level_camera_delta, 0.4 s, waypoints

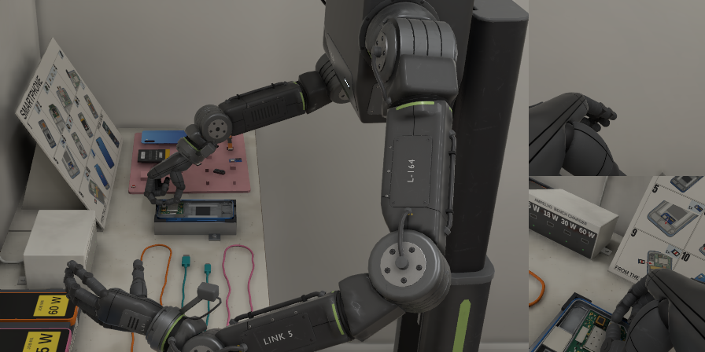R -182 936 1573, -2 94 -35, -100 -4 -3, 0, tips 14 29 90, 16 44 92, 6 36 58, -8 35 51, -18 33 46. L -203 722 1039, -43 -17 89, 86 23 46, 81, tips 13 10 103, 18 -89 104, 3 -89 105, -11 -90 102, -24 -88 86. Base. Camera 971, 1 48 88, 100 -3 0

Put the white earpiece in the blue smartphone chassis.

R500500500500500500506t500495500i499507500m500500500r500500500l500500501 L500500500 B500500500
